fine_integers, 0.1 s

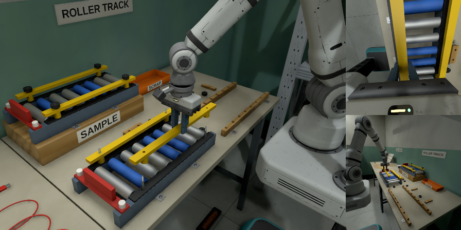R 379 314 155, 0 0 -100, 100 4 0, 23. Base. Camera -51 850 622, 55 -65 -52, -75 -66 2
37867,31381,15533,21698,22649,24,2324,0,0,0

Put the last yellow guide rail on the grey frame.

35741,34170,15006,21733,22704,28,1441,5,-5,5
